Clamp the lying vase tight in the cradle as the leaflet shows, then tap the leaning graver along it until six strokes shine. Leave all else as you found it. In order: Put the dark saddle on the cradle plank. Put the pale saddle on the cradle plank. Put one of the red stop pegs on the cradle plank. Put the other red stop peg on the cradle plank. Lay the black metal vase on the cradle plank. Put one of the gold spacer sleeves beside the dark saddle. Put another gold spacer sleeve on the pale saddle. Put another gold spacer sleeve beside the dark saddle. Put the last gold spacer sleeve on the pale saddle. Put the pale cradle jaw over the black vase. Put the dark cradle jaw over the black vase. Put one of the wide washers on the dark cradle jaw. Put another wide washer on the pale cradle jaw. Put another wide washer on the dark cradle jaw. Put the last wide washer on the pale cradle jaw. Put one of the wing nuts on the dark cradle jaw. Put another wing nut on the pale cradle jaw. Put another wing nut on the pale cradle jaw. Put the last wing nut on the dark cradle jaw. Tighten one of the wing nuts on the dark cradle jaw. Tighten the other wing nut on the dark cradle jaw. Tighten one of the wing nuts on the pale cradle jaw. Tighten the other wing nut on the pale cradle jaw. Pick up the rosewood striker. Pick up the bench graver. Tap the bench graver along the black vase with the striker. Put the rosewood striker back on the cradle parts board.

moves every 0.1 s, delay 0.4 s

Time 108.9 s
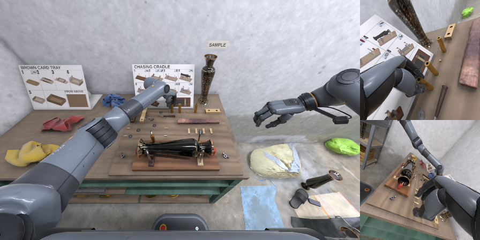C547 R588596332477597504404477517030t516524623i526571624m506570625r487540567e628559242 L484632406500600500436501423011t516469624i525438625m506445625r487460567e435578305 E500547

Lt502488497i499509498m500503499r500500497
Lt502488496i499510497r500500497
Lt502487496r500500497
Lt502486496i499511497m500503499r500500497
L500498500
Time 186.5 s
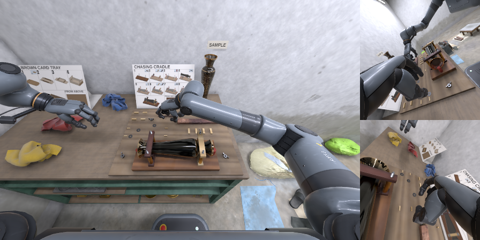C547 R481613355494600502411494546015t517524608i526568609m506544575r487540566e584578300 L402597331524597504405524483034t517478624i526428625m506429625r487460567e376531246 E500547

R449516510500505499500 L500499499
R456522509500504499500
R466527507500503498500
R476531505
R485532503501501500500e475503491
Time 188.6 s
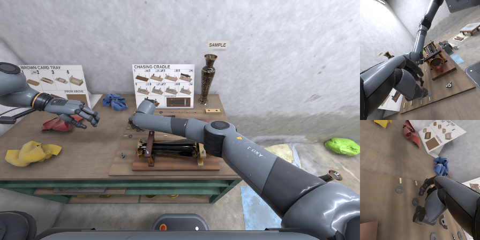C547 R437644364500600500418500557015t517524608i526568609m506544575r487540566e530577302 L402597331524597504405524483034t517478624i526428625m506429625r487460567e376531246 E500547

hold
hold
hold
R500501499
R500503500e498496501
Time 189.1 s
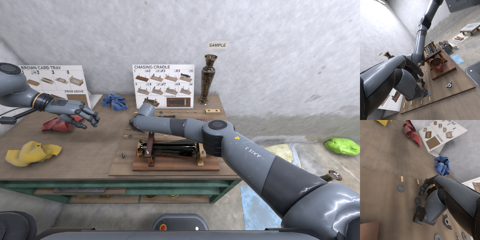C547 R436647364500600500418500557015t517524608i526568609m506544575r487540566e529576302 L402597331524597504405524483034t517478624i526428625m506429625r487460567e376531246 E500547

R500503500e497496502
R500502500e498496501
R500502499e498497502
R500502500e498496501
R501503500e498497501
R500500500e500501500
hold
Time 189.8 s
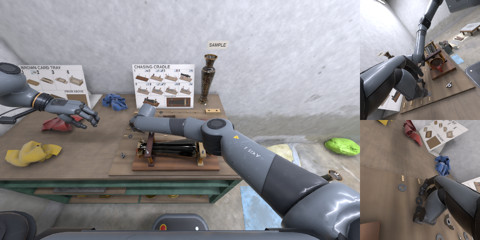C547 R436648364500600500418500557015t517524608i526568609m506544575r487540566e528575302 L402597331524597504405524483034t517478624i526428625m506429625r487460567e376531246 E500547

hold
hold
hold
hold
Rt500503500i500497500
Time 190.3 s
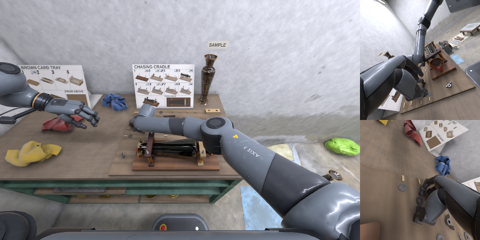C547 R436648364500600500418500557015t518524608i526568609m506544575r487540566e528574302 L402597331524597504405524483034t517478624i526428625m506429625r487460567e376531246 E500547

Rt500505500i500496500
Ri500495500
Ri500495500
Ri500495500
Rt500497500i500499500
Rt500500499i500498499m500500498r500500499
Rt500502498i500498498m500500497r500500497
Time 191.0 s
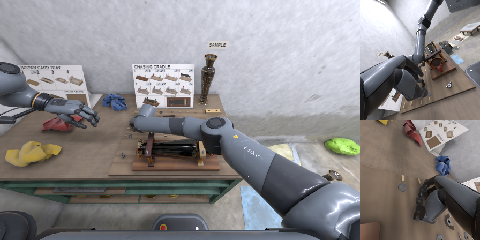C547 R436648364500600500418500557009t518529608i525564609m506544575r487540566e528574302 L402597331524597504405524483034t517478624i526428625m506429625r487460567e376531246 E500547

R500501500t500504499i500496499
Rm500500497r500500497
R500501500m500500497r500500497
R500502500i500496498m500500497
Rm500500497r500500497
hold
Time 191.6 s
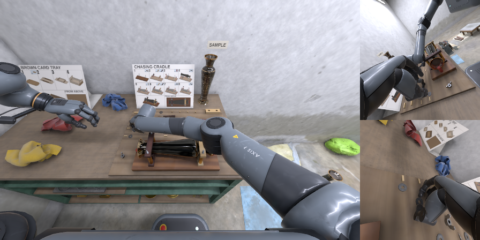C547 R436648364500600500418500557009t517528607i525562609m506544572r487541564e528574302 L402597331524597504405524483034t517478624i526428625m506429625r487460567e376531246 E500547

Rm500500497r500501498
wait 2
R500494500m500501499r500501499e503493503
R501486500e507489507
R501480500e509487508
R501479498
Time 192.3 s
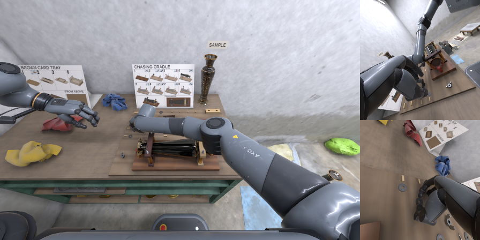C547 R436648364499600500418500557009t517528607i525562609m506544567r487541559e528574302 L402597331524597504405524483034t517478624i526428625m506429625r487460567e376531246 E500547

R501477497
R502478496
R503478495
R503478494
R504480493
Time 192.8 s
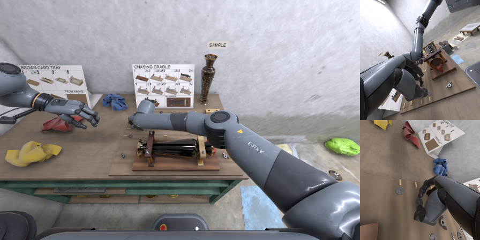C547 R436642363500600500418500557009t517528608i525562609m506545565r487542558e531569305 L402597331524597504405524483034t517478624i526428625m506429625r487460567e376531246 E500547

R505481491
R507479488500498500500
R509477484500496500500e519484507
R513475476499494500500
R518474467499492499500
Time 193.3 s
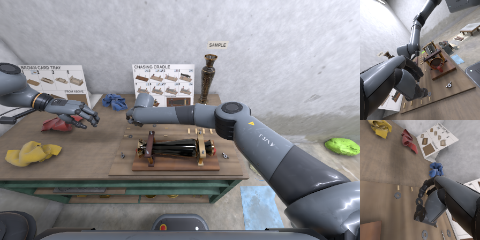C547 R438631361499600500418499557009t517528608i525562609m506545565r487542558e538564308 L402597331524597504405524483034t517478624i526428625m506429625r487460567e376531246 E500547

R521476461500491499500
R523480458500491500500
R524483456499491500500
R524484456498492499500e531486497
R524484455499492499500
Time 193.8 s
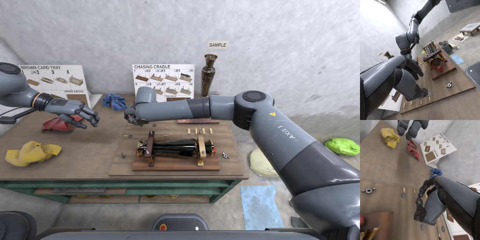C547 R444617350500600500413500550009t517528608i525562609m506545565r487542558e551556311 L402597331524597504405525483034t517478624i526428625m506429625r487460567e376531246 E500547

R523485455499491499500
R522490458499491499500
R520496462499492499500
R514506475499495500500
R507514488
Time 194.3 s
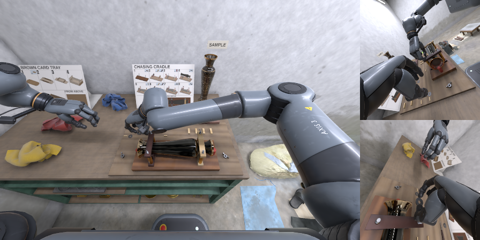C547 R456607327499600501407499536009t517528608i525562609m506545565r487542558e570550310 L402597331524597504405525483034t517478624i526428625m506429625r487460567e376531246 E500547

R502515495
R500509499
R500505500
R500502500
hold
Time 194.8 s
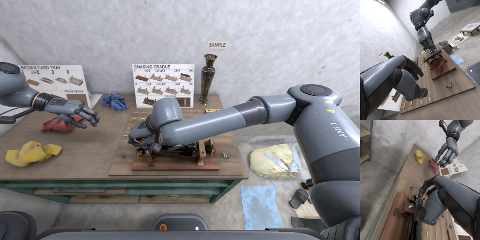C547 R465607311499600500403499526009t517528608i525562609m506545565r487542558e579551308 L402596331524597504405524483034t517478624i526428625m506429625r487460567e376531246 E500547

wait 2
R501500499
R502500497500500499500
R503500495499500499500
R502501495
R502501497
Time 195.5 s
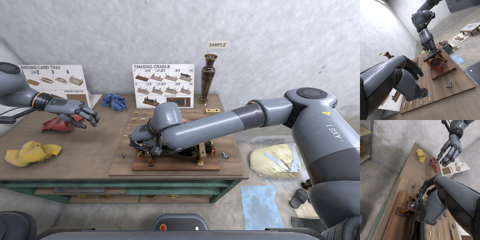C547 R465610311500600500403500526009t517528608i525562609m506545565r487542558e579552308 L402597331524597504405524483034t517478624i526428625m506429625r487460567e376531246 E500547

R501502498
R501503499
R500505499t502503498
R500505500
R500505500
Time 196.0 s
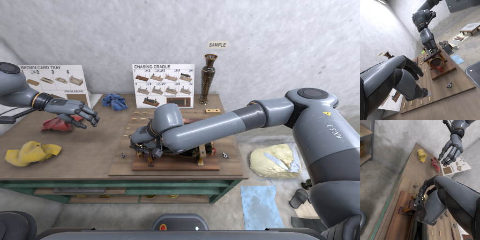C547 R466610309500600499403501526009t517528608i525562609m506545565r487542558e580552307 L402596331524597504405524483034t517478624i526428625m506429625r487460567e376531246 E500547

R500505500
R500505500t500503499
R500499500
R500497500
hold
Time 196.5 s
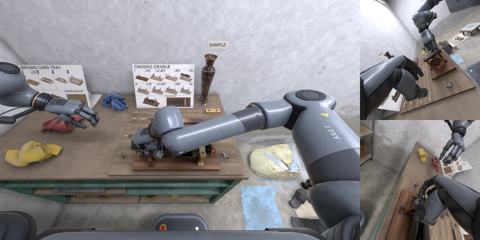C547 R466612309500600499403501526008t518529607i525562609m506545565r487542558e580554307 L402597331524597504405524483034t517478624i526428625m506429625r487460567e376531246 E500547

hold
hold
hold
R500496500
R500493500
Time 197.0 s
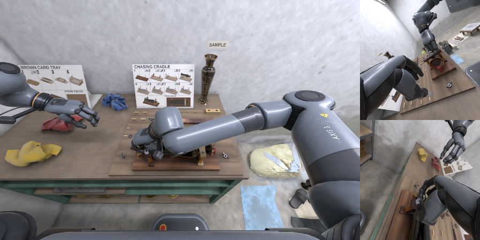C547 R466612308500600499403501526008t518529607i525561609m506545565r487542558e580554307 L402597331524597504405524483034t517478624i526428625m506429625r487460567e376531246 E500547

R498493503
R496495506
R496498505
hold
hold
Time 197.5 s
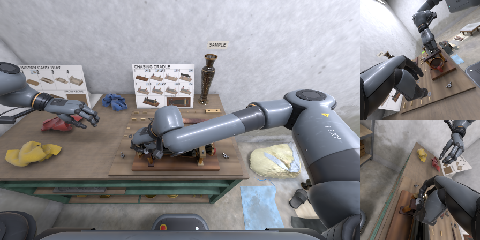C547 R466611309500600499403501526008t518529607i525561609m506545565r487542558e580553307 L402597331524597504405524483034t517478624i526428625m506429625r487460567e376531246 E500547

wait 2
R501500499
R502500497499500500500
R503500495
R504500495498500500500
R503500496
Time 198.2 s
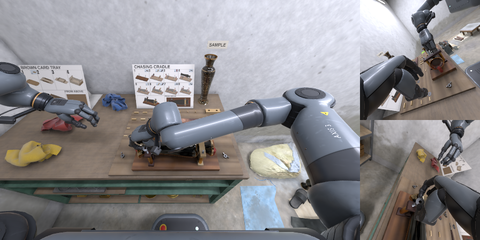C547 R465610310500600499403501526008t518529607i525561609m506545565r487542558e579552308 L402596331524597504405524483034t517478624i526428625m506429625r487460567e376531246 E500547

hold
R500501499
R500503500
R500504500
R501505500
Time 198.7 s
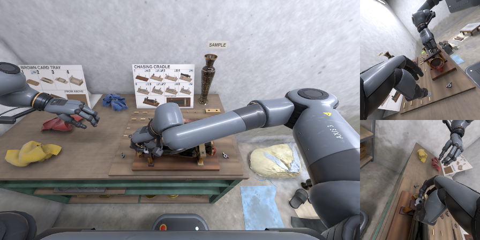C547 R466610308500600497403501526008t518529607i525561609m506545565r487542558e580553307 L402596331524597504405524483034t517478624i526428625m506429625r487460567e376531246 E500547

R501505500
R500505500
R500505500
R500498500
hold
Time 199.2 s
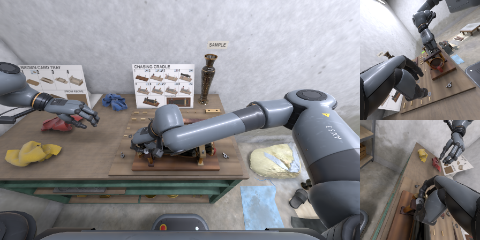C547 R466612308500600497403501525008t518529607i525561609m506545565r487542558e580554307 L402597331524597504405524483034t517478624i526428625m506429625r487460567e376531246 E500547

hold
hold
hold
hold
R501496500
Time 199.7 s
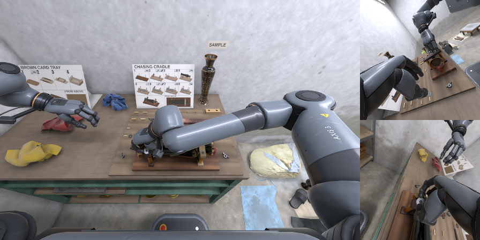C547 R466612308500600497403501525007t518529607i525561608m506545565r487542558e580554307 L402597331524597504405524483034t517478624i526428625m506429625r487460567e376531246 E500547

R500493500
R497493503
R495496505
R496498505
hold
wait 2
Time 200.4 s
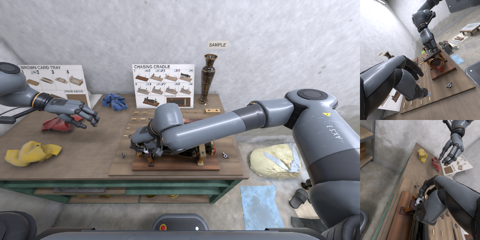C547 R466610309500600497403501526007t518529607i525561608m506545565r487542558e580553308 L402596331524597504405524483034t517478624i526428625m506429625r487460567e376531246 E500547

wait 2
R501500499499500500500
R502500497498500500500
R503501496498500500500
R504501496498500499500
R503502496498500499500
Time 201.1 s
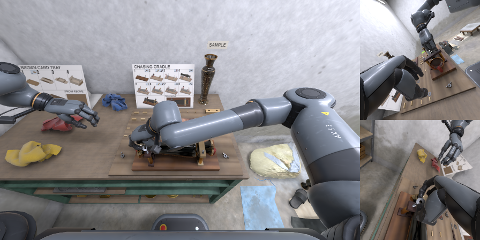C547 R465609310500600497403501525007t518529607i525561608m506545565r487542558e579552308 L402596331524597504405524483034t517478624i526428625m506429625r487460567e376531246 E500547

hold
R501502499
R500503500
R500504500
R500505500
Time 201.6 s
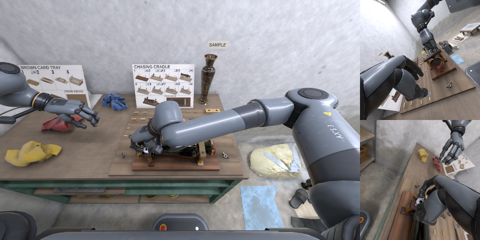C547 R466610308501600493403503525007t518529607i525561608m506545565r487542558e580552308 L402596331524597504405524483034t517478624i526428625m506429625r487460567e376531246 E500547

R500505500
R500505500
R501505500
R501505500i500497500
R501499500t501503499m500500501r500500501
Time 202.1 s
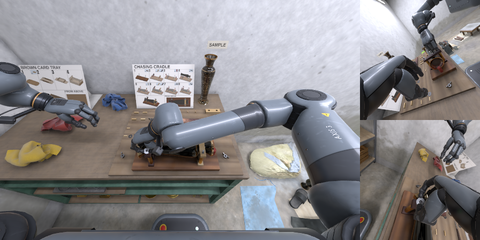C547 R466612308501600493403503525007t518529607i525561608m506545565r487542558e580554307 L402596331524597504405524483034t517478624i526428625m506429625r487460567e376531246 E500547

hold
hold
Rt500503500i500496498
hold
hold
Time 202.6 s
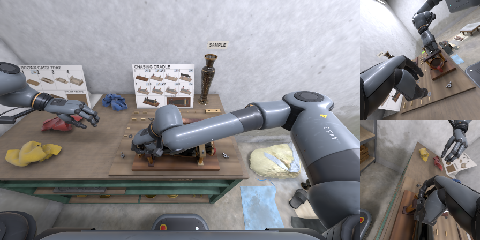C547 R466613308501600493403503525007t518529607i525561609m506545566r487542558e580554308 L402596331524597504405524483034t517478624i526428625m506429625r487460567e376531246 E500547

R501497500t499502500i500497499r500499500
R500494501m500499501r500499501
R498494504m500499502
R496495506r500500501
R496497505t500502499
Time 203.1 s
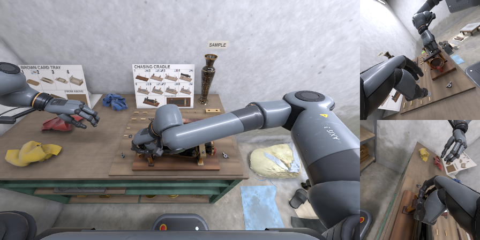C547 R466613308501600493403503525006t518530607i525560609m506545566r487542559e580554308 L402596331524597504405524483034t517478624i526428625m506429625r487460567e376531246 E500547

hold
hold
Rr500500501
hold
hold
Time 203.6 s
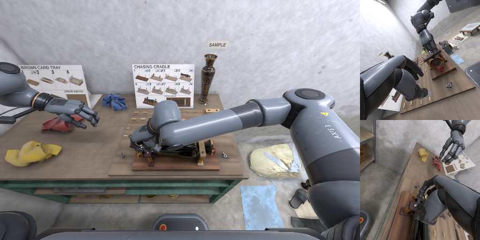C547 R465611309501600493403503525005t517530608i525560609m506544568r487541560e578553308 L402596331524597504405524483034t517478624i526428625m506429625r487460567e376531246 E500547

hold
R501500498
R503500495
R503500494500500501500
R503500495
hold
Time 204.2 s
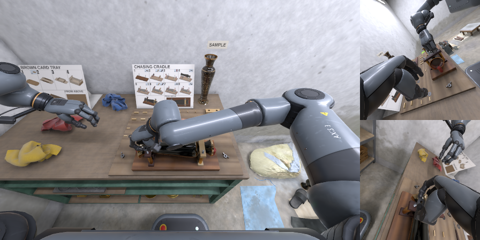C547 R465610309501600493403503525005t517530608i525560609m506544568r487542561e578553308 L402597331524597504405524483034t517478624i526428625m506429625r487460567e376531246 E500547

hold
R500502499
R500504499
R500505500
R500504500
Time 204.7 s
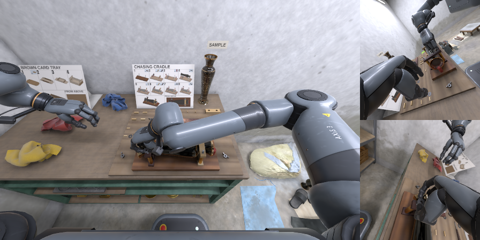C547 R466610307500600493403502525005t517530608i525560609m506544568r487542561e580553307 L402596331524597504405524483034t517478624i526428625m506429625r487460567e376531246 E500547

R500504500
R500505500
R500505500
R500505500
R500505500
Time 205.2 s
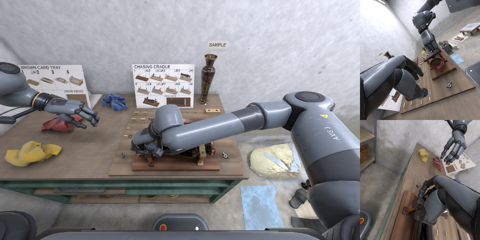C547 R466612307500600493403502525005t517530608i525560609m506544568r487542561e580555307 L402597331524597504405524483034t517478624i526428625m506429625r487460567e376531246 E500547

R500504500
hold
hold
hold
Lt500501500i500499500
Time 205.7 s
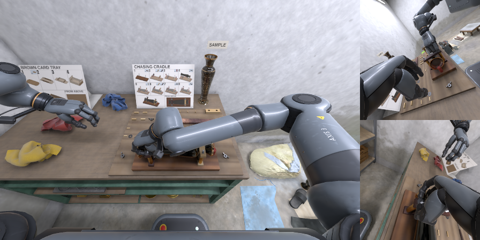C547 R466615307501600493403502525005t517530608i525560609m506544568r487542561e580556307 L402596331524597504405524483034t517478624i526428625m506429625r487460567e376531246 E500547

Lt500508501i501490502m500509495
Lt500520501i502481502m500519479
Lt500527500i502473500m500526461
Lt500526497i502477497m500516461
Lt500517497m500508473
Lm500503490
Lm500501495
